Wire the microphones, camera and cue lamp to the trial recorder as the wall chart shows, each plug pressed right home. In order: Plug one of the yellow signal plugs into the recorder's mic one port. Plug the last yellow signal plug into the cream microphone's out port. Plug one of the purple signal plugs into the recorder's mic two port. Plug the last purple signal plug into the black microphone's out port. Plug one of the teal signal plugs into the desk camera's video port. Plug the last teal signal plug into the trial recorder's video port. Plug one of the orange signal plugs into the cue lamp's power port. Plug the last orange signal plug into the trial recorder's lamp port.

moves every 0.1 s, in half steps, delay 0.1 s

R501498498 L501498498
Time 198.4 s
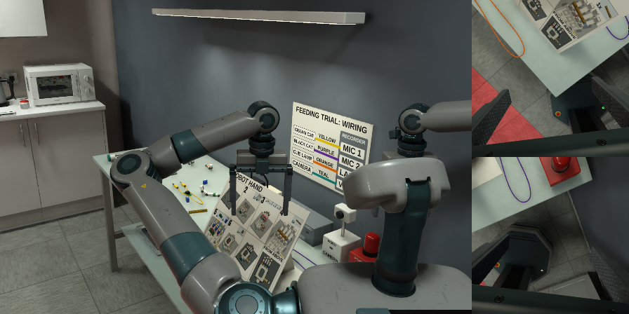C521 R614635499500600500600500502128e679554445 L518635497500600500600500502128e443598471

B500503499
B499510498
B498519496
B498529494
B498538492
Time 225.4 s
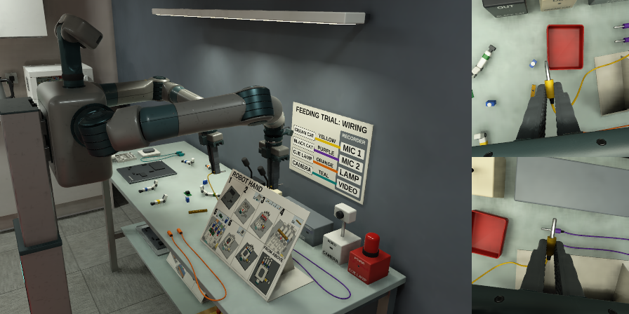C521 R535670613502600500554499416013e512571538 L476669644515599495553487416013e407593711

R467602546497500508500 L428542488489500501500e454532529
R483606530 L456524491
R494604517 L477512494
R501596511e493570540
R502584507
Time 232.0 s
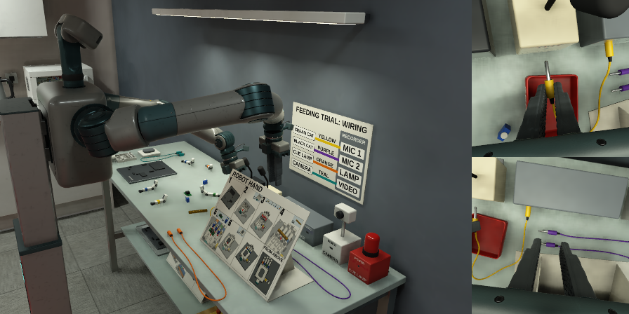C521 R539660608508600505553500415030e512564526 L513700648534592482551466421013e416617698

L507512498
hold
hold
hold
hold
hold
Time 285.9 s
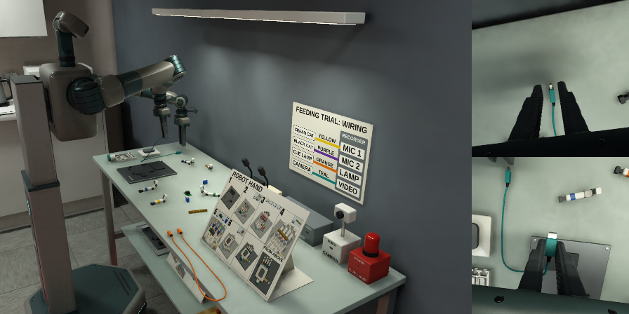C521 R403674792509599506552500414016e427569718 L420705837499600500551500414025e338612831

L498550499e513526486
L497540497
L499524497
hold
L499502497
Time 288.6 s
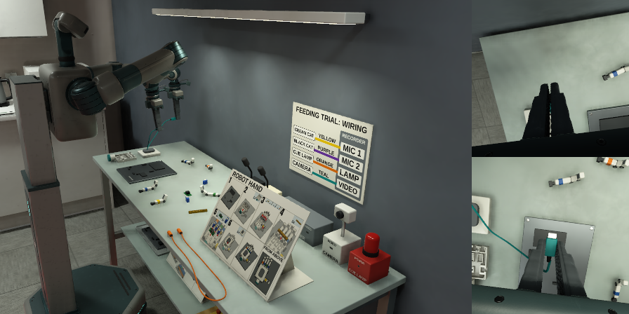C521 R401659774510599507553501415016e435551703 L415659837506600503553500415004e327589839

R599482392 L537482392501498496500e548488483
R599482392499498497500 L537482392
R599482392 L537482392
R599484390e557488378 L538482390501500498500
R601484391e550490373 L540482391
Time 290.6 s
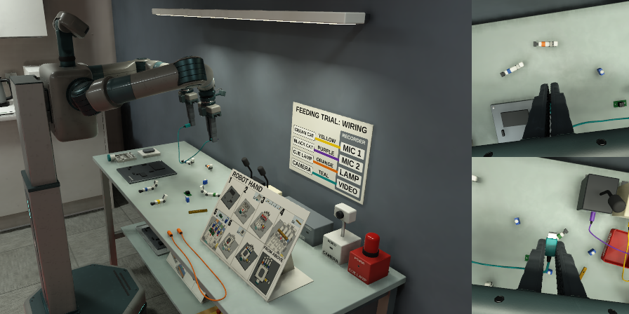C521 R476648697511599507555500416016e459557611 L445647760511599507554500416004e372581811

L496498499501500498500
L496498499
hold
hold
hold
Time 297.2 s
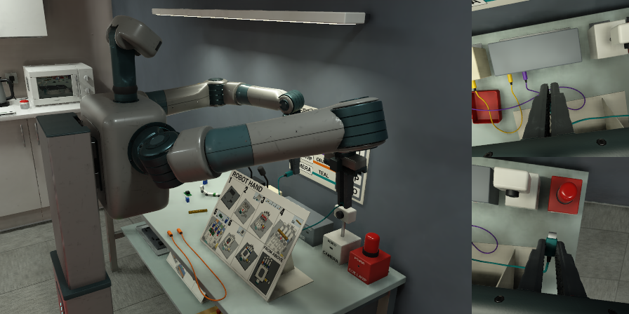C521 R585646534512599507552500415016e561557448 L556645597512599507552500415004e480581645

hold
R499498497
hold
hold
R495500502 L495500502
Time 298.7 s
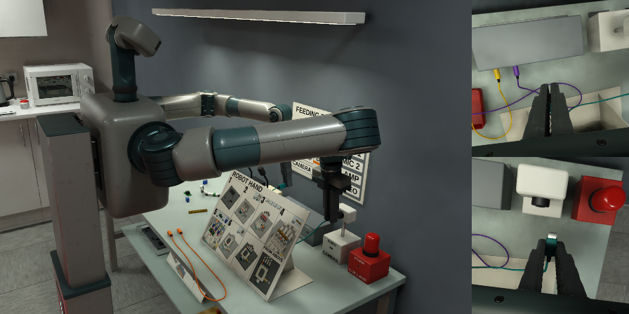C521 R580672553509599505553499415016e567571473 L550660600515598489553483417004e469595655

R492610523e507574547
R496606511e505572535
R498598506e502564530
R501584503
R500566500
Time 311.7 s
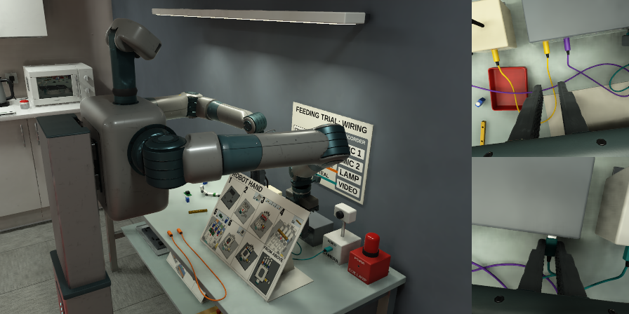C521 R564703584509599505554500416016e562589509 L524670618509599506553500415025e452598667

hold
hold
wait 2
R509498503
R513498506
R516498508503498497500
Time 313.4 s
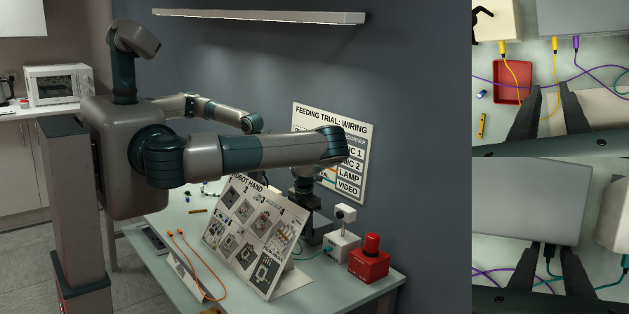C521 R567703585509599506554500416032e562589509 L519672621508599506564500424029e447599670

R491456495 L422516543500450500500
R489432496502498501500 L421518545500450500500
R483418500502494501500e501448490 L424518543499450502500
R466408507500482500500e498438495 L424518543499450502500
R446404515500470500500e493434502 L424518543499450502500
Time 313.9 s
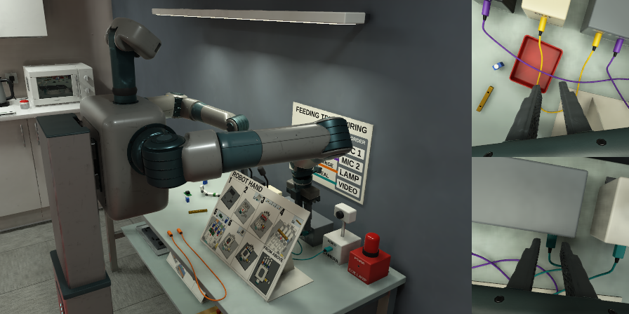C521 R564690585510599507557500418032e562580507 L503676630505600508587500450029e432602676

R430402518497460501500 L421518545499450502500
R421402519497456501500 L421518545499450502504
R420404523499454502500 L424516541499452502500
R420406523500452500500 L430516537499454502500e432502512
R420406523500452500500 L443512531500462500497e442500509
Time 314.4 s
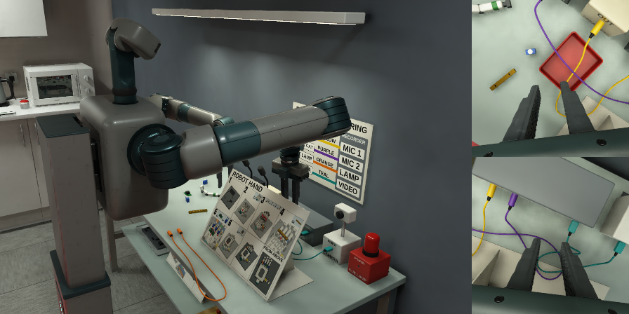C521 R549671590507599509579500438032e560568508 L488680640501600509598500483033e416603680

R419408521499452502503 L456510523500472500500e458496506
R421408521499452502500 L472506514500482500500e476502502
R421406521499454502495
R419406521497454501500e474450525
R421406521498454499500e474454527
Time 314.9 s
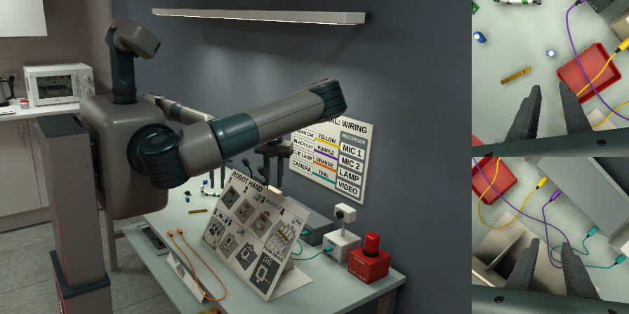C521 R533652595504599510594500467035e556557511 L482681643500600508600500496030e410603680

R421410519500454500506e474458525
R426416519500458500500e475462523
R440432515499466502500e480472521 L499496497
R454448510499474502500
R473468505
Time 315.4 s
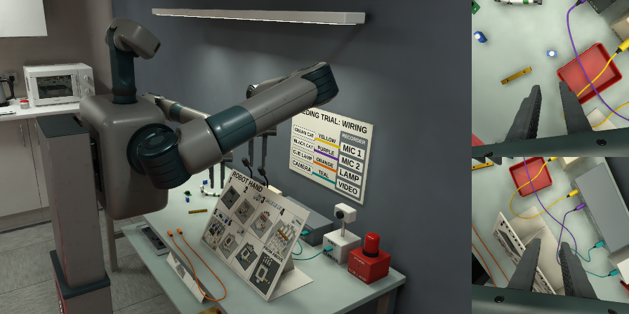C521 R519637599501599510600500494031e551549516 L482681643500600508600500496030e410603680

R487482502500492500500
R494492498
hold
L499498497
hold
hold
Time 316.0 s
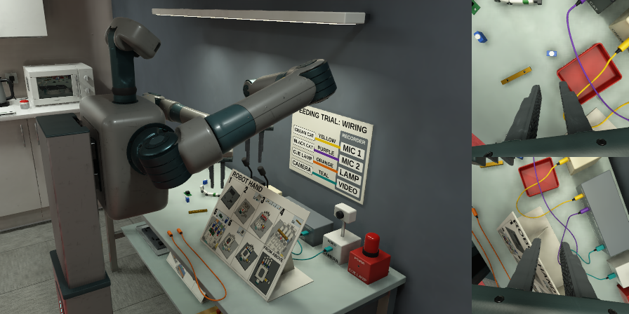C521 R518635599500599510600500498031e550548516 L482681643500600508600500496030e410603680

hold
R500498494
hold
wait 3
B499499503
B494497513
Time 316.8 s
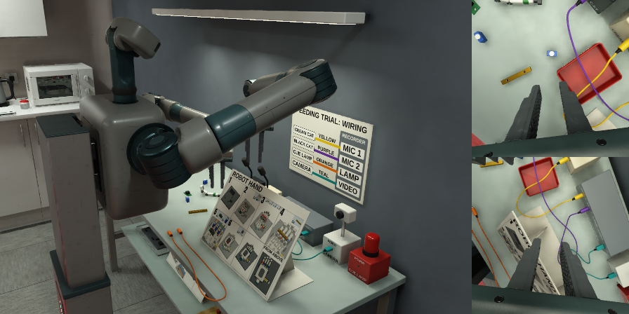C521 R517635599500599510600500498031e550548516 L482681643500600508600500496030e409603680

R499498497 B488494527
B482491540
B477488551
B473485561
B470483568
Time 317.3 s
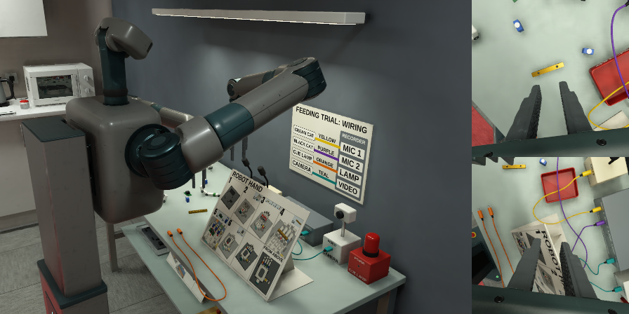C521 R496635605499599510599500514031e543548528 L454681642499600508599500512030e377603667

B468482572
B468482574
B470483572
B472484567
R503500499 B474486559
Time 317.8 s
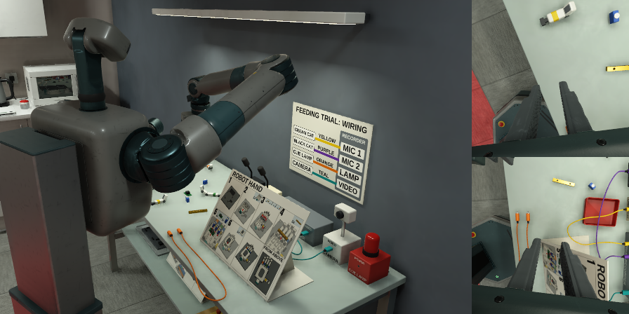C521 R461635606496599509592500540031e526548544 L411681630497600508592500538030e330603634

B478488549
B484491537
B490495524
B496498510
hold
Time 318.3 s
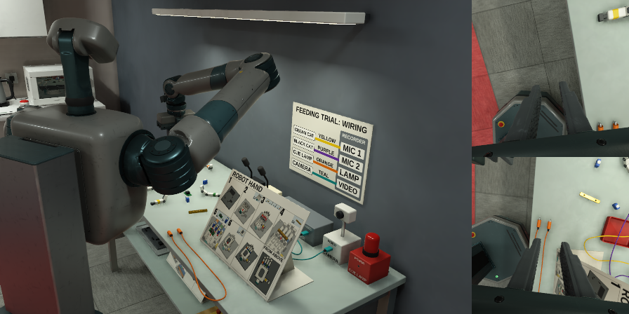C521 R446635603495599509586500551031e518548550 L393681622496600507587500549030e312603615

hold
hold
hold
hold
hold
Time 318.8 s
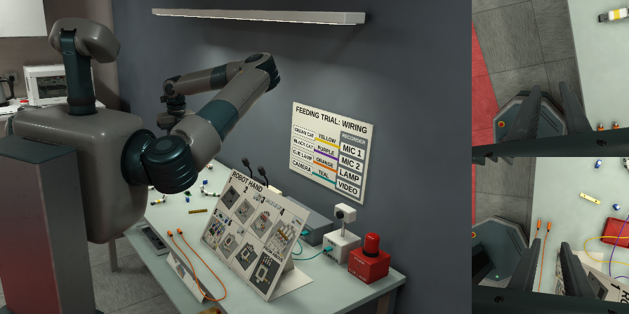C521 R446635603495599509586500551031e518548550 L393681622496600507587500549030e312603616

hold
hold
R501518496500500500503 L504498499
R501540496 L507498498
R502572494500502500496 L507498498
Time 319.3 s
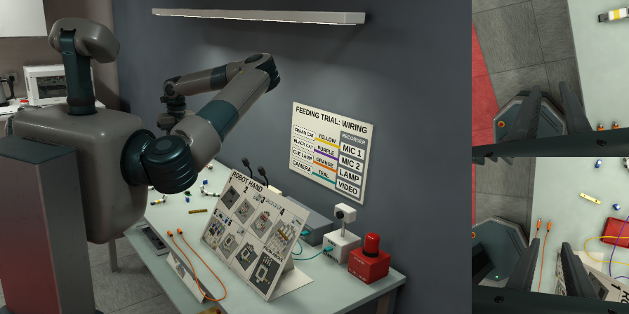C521 R446638603495599509586500551034e518550551 L393681622496600507587500549030e312603616

R501596496500502500495
R501614496e497566527
R501622496502502501500e495568526
R501626496e495576526 L501498498
R502626494502502501500e496580524
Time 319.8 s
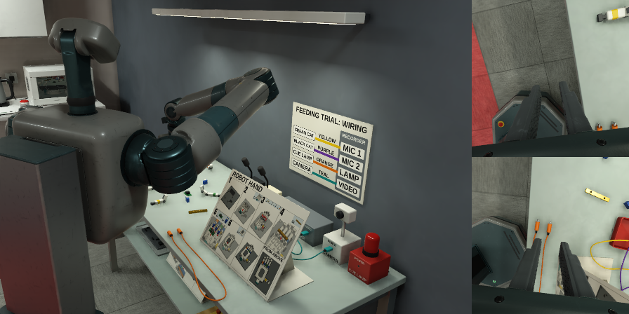C521 R447660603495599509587500549029e518562555 L394681622496600507587500549030e313603616

R504628495e494584523
R504626495500502500500e490586522
R503620497e489586519
R501608496e491576514
R501588496502502501500e495564509
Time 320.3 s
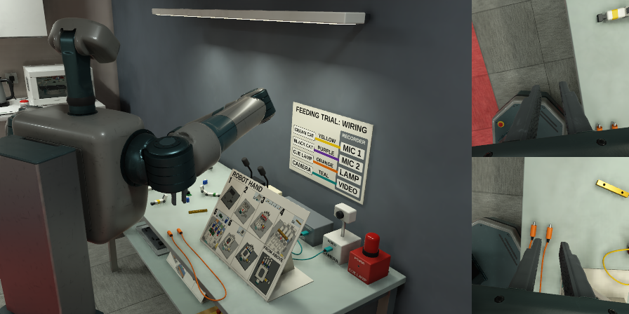C521 R447685603495600508588500548029e516578560 L394681622496600507587500549030e313603616

R501566496e491546507
R501538496e496530505
hold
hold
hold
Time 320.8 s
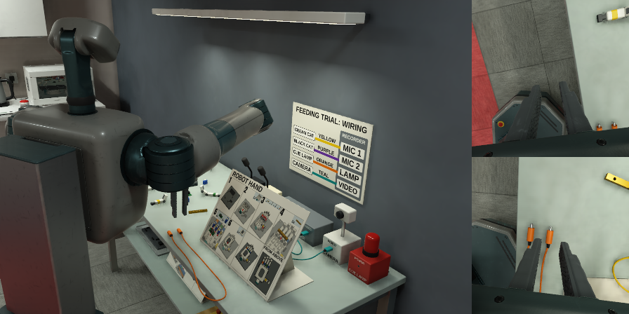C521 R447694603495599509588500548029e515584560 L394681622496600507587500549030e313603616

hold
hold
R501498498
hold
hold
R500498500
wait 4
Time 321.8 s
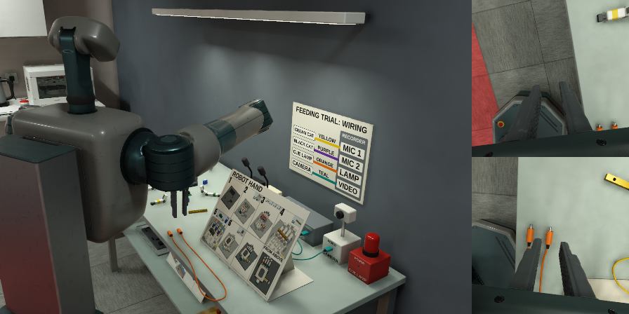C521 R447694603495599509588500548029e515584561 L394681622496600507587500549030e313603616

R499514496
R500532494
R500556494
R500570494
R500570494e490552503
R502562494e488546504
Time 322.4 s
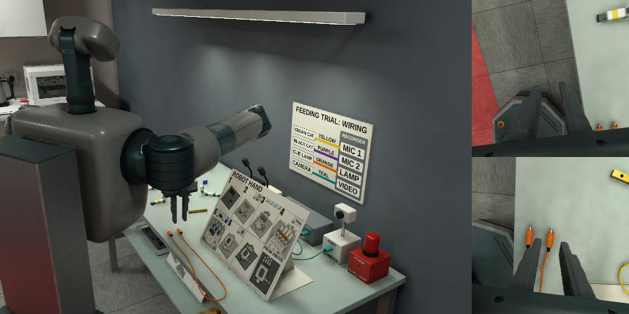C521 R447703603495599509588500548029e514592561 L394681622496600507587500549030e313603616

R501550496e485538506
R501540496
R501526498
hold
hold
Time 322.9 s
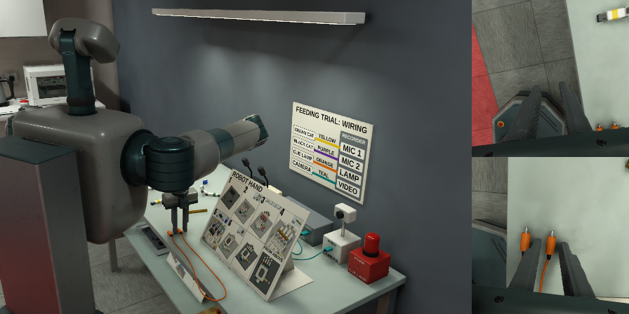C521 R447712602495599509588500548029e512598562 L394681622496600507587500549030e313603616

hold
R501498496500500500471
hold
hold
R501498498
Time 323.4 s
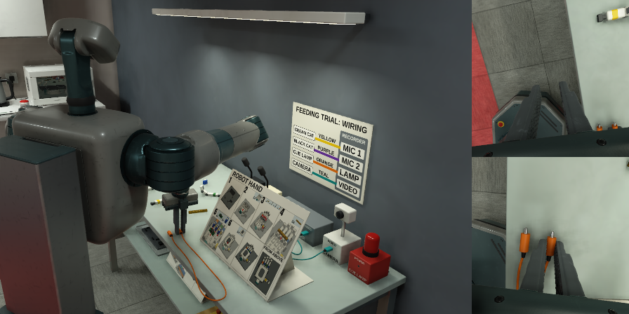C521 R447713602495599509588500548013e512598562 L394681622496600507587500549030e313603616

R501494498
R501474498
R501448496 L504498495
R506414487 L519502488
R514392473 L540508476502502501500
R530384451e550408471 L569516460
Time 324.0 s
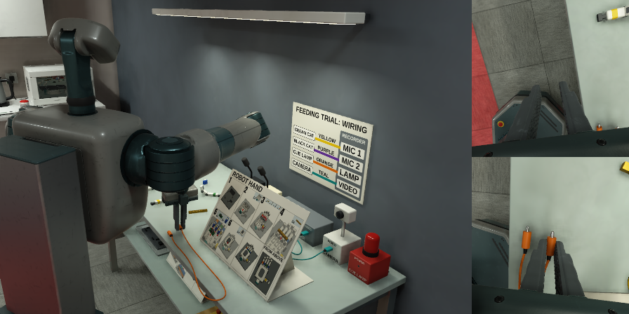C521 R448704602495599509588500548013e515590560 L395682621496600507587500549030e315604617

R543386430e561408460 L592522447
R553394415e569408448 L608528438
R558398406e575414437 L616530434
R559402404e573416430 L617532432
R557402403 L615530432501502498503
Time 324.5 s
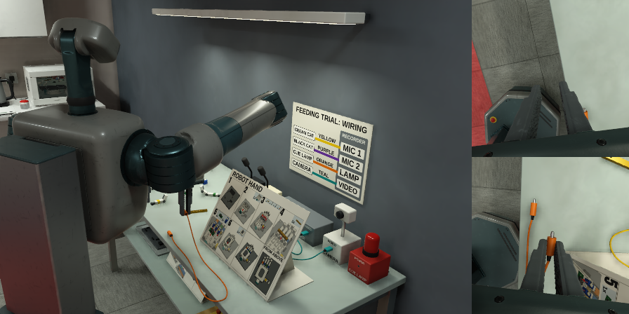C521 R457682588495599510588500548013e529571550 L414687611495600508588500548030e338611623

R555406407 L611528437
R552412412 L603526441501502498496e619532499
R543428426 L585520451
R532446443 L564514463
R519468464 L538508477
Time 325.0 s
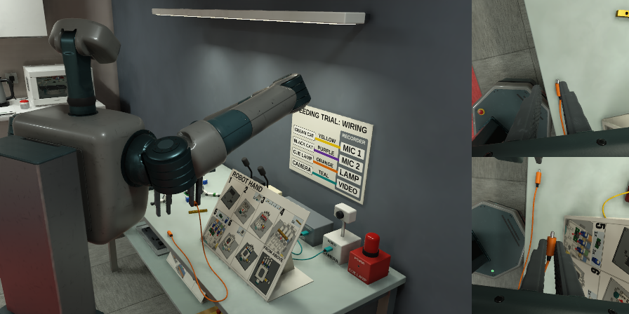C521 R467664571495599510588500548013e541558535 L435693600495600508588500548029e360618623

hold
hold
R499496497 L501500498
hold
hold
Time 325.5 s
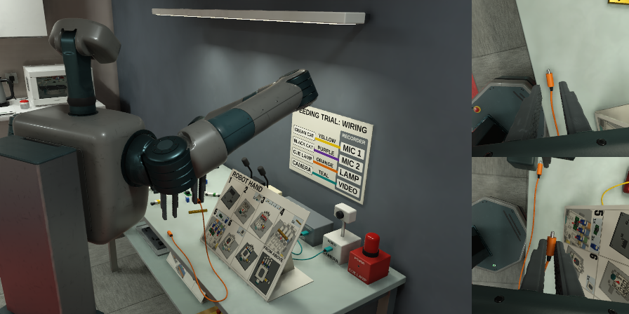C521 R469662568495599509588500548013e542557533 L439694598496600508588500548029e363618623

hold
L499498497
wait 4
L498498499
R497500497
hold
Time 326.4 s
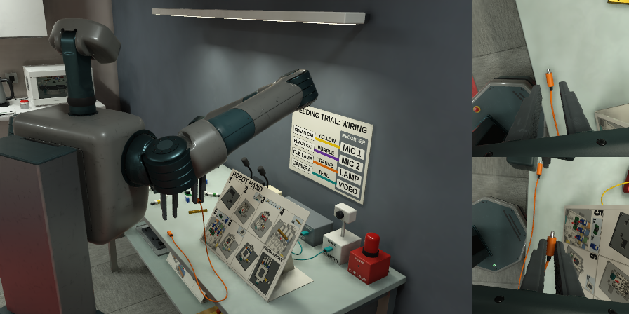C521 R469662568495599509588500548013e542557533 L439694598496600508588500547029e363618623

L498498499
hold
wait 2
L499514497
L499534497
L498558495
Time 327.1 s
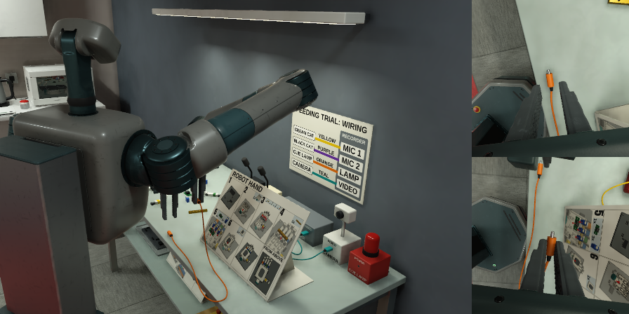C521 R469662568495599509588500548013e542557533 L438695598496600508588500548029e362620622

L498572495500498500500
L499572496
L499564497e502532488
L499552497500500500500
L498540499
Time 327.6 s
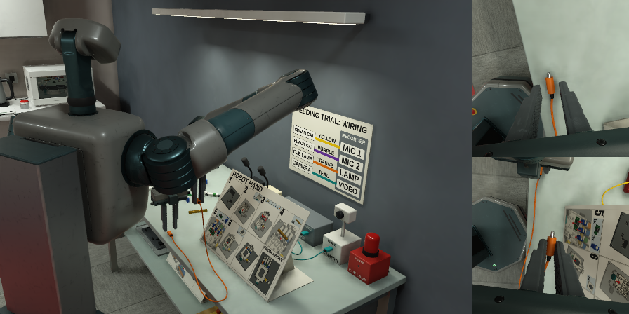C521 R469662568495599509588500548013e542557533 L438708598496600508588500548029e362627620

L499524497
L499512497
hold
hold
L498498499500500500471
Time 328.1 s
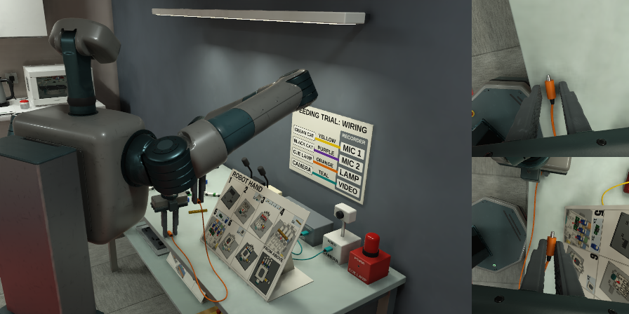C521 R469662568495599509588500548013e542557533 L438713598495600508588500548029e362629619

hold
hold
hold
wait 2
R498490499 L501474498
R501480498 L501446498
